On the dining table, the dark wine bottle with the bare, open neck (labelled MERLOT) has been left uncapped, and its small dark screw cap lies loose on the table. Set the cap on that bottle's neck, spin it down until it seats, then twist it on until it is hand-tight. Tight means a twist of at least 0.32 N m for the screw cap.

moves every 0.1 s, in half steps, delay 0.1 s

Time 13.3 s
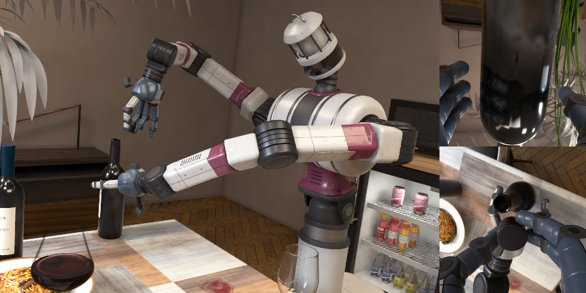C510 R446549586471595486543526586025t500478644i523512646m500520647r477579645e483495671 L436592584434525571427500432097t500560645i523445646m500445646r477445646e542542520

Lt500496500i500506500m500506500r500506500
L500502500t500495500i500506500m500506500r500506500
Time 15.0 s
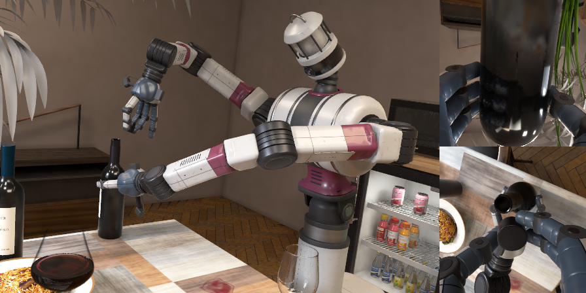C510 R444549586471595486543526586025t500478644i523512646m500520647r477579645e483495671 L435592584434525571427500432065t500544645i523461646m500461646r477462646e541542520

R472524497
R484520497
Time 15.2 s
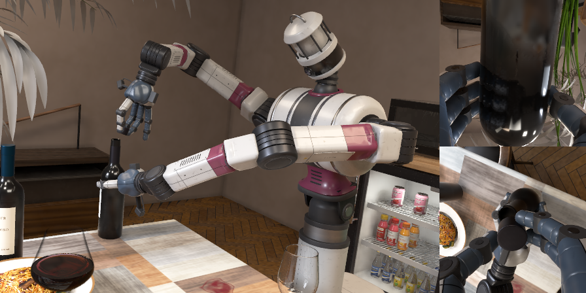C510 R440552586471595486543526586025t500478644i523512646m500520647r477579645e482496669 L435592584434525571427500432065t500543645i523461646m500461646r477462646e541542520

R492516498
R496510499
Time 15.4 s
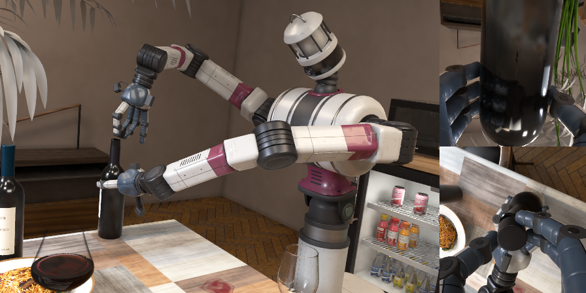C510 R438554585471595486543526586025t500478644i523512646m500520647r477579645e481497669 L435592584434525571427500432065t500543645i523461646m500461646r477462646e541542520

R494506497
R491502496
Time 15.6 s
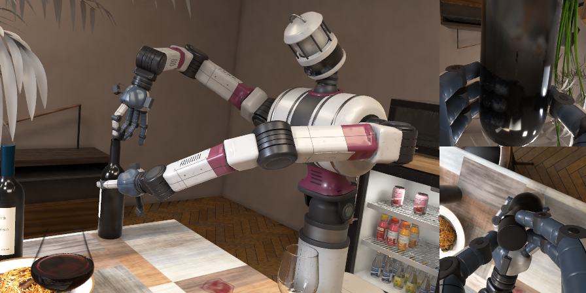C510 R438555585471595486543526586025t500478644i523512646m500520647r477579645e481497668 L435592584434525571427500432065t500543645i523461646m500461646r477462646e541542520

R491500496501500496500
R493500497506500489500
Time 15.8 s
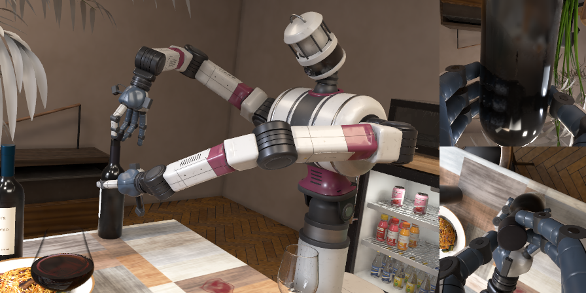C510 R437555585471595486543526586025t500478644i523512646m500520647r477579645e481498668 L435592584434525571427500432065t500544645i523461646m500461646r477462646e541542520

R493502497510500482500t500518493i500486494m500483493
R493502495511500476500t500520492i500484493m500481493e486506459
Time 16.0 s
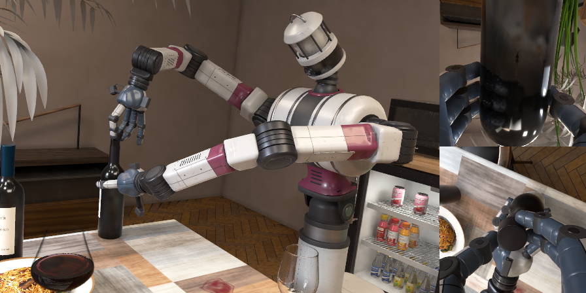C510 R436555585474596487544523587025t500478644i523512646m500520647r477579645e480497666 L435592584434525571427500432065t500544645i523461646m500461646r477463646e541542520

R493500495511500474500t500523491i500482492m500479492e472534458
R495500495512500478500t500524490m500478491e459572459
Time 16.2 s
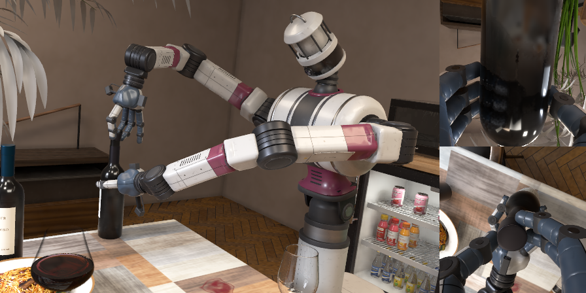C510 R436556584483598491546516587025t500478644i523512646m500520646r477579645e479498662 L435592584434525571427501432065t500544645i523461646m500461646r477463646e541542520

R495502495510500482500e454600465
R498504502507500485500e466588473
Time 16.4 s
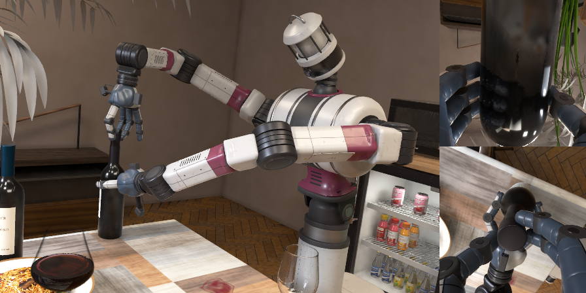C510 R436556584492600496547507588024t500478644i523512646m500520646r477579645e475505658 L435592584434525571427501432065t500544645i523461646m500461646r477463646e541542520

R499510504504500489500
R502506500503500494500
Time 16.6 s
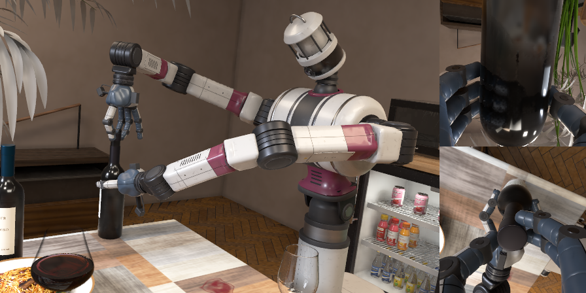C510 R436556584498600499547502588024t500478644i523512646m500520646r477579645e471514655 L435592584434525571427501432065t500544645i523461646m500461646r477463646e541542520

Rt500521492i500483493m500480493
Rt500516494i500487494m500484494r500499500
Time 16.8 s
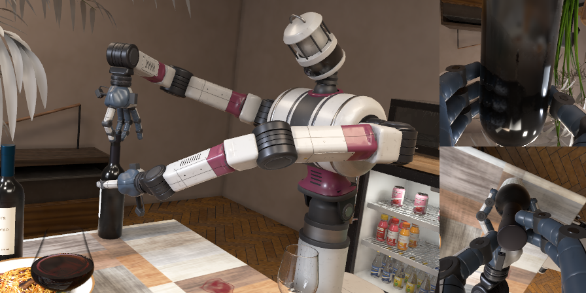C510 R436556584500600500547500588024t500478644i523512646m500520646r477579645e470516654 L435592584434525571427500432065t500544645i523461646m500461646r477463646e541542520

hold
hold
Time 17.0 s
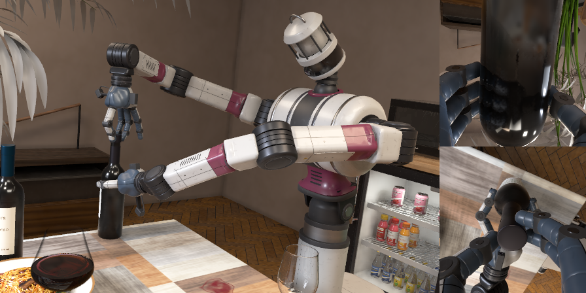C510 R436557584500600500547500588025t500478645i523512646m500520646r477578645e470516654 L435592584434525571427500432065t500544645i523461646m500461646r477463646e541542520

R500508500i500487495
R500514500500504500500
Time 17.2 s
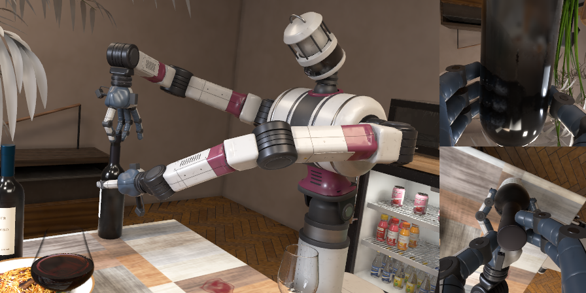C510 R436557584500600500547500588025t500478645i523512646m500520646r477578645e470516654 L435592584434525571427500432065t500544645i523461646m500461646r477463646e541542520

R498512500500524500500e496510497
R498504498500550500500e498506498
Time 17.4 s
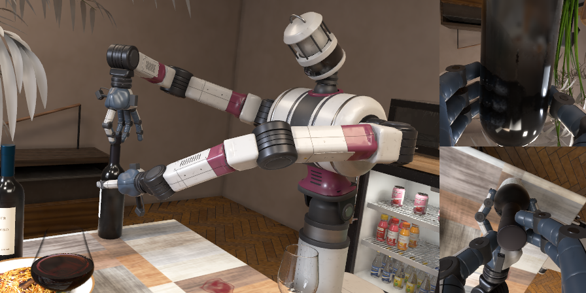C510 R436558584500600500548500588025t500478645i523512646m500520646r477578645e470516654 L435592584434525571427500432065t500544645i523461646m500461646r477463646e541542520

R498500498500576500500t500518493i500487494m500484494
R496502497500596500500t500521492i500485493m500482493
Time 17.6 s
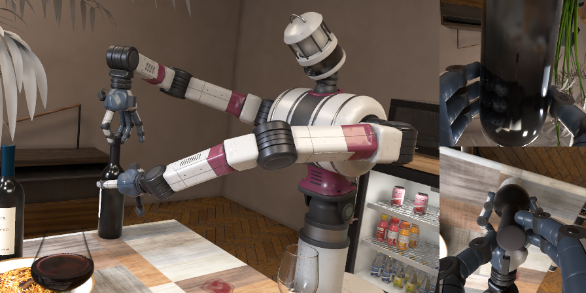C510 R436558584500600500562500578025t500477645i523512646m500520646r477578645e470517654 L435592584434525571427500432065t500544645i523461646m500461646r477463646e541542520

R496502497500606500500t500524490i500484492m500480492e501496496
R494502497500608500500t500525490i500483493m500479492
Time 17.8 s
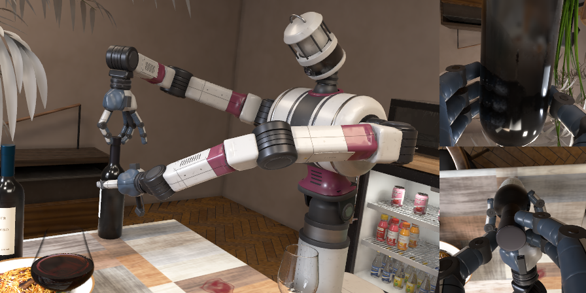C510 R435559584500600500585500553025t500477645i523511646m500520646r477578645e470516653 L435592584434525571427500432065t500544645i523461646m500461646r477463646e541542520

R494502499498606500500
R494500499498606500500e500498500
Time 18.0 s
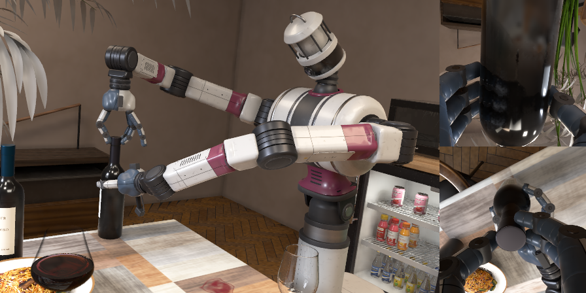C510 R435559583500600500599500516025t500477645i523511646m500520646r477578645e470515653 L435592584434525571427500432065t500544645i523461646m500461646r477463646e541542520

R494502501500606500500
R496502501500608500500
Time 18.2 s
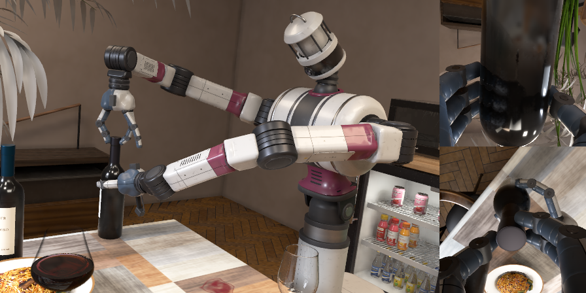C510 R434559583500600500597500478025t500477645i523511646m500520646r477578645e471515652 L435592584434525571427500432065t500544645i523461646m500461646r477463646e541542520

R495500503500608500500e502496502
R495500505500606500500
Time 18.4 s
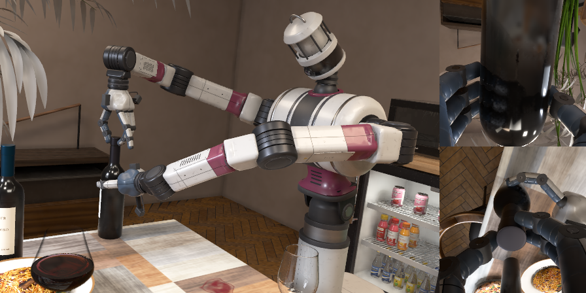C510 R434559583500600500581500442025t500478645i523511646m500520646r477578645e471514652 L435592584434525571427500432065t500544645i523461646m500461646r477463646e541542520

R497500506500606500500
R499500506500608500500e501496504
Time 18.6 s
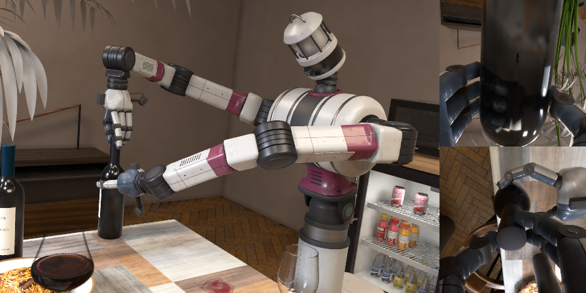C510 R433559584500600500553500415025t500478645i523511646m500520646r477578645e471514652 L435592584434525571427500432065t500544645i523461646m500461646r477463646e541542520

R499500506500608500500
R499500506500606500500
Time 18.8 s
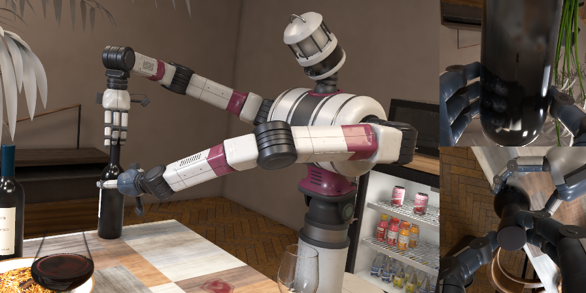C510 R433559584500600500517500401025t500478645i523511646m500520646r477578645e471513653 L435592584434525571427500432065t500544645i523461646m500461646r477463646e541542520

R501500506500606500500e503494507
R503500505500606500500
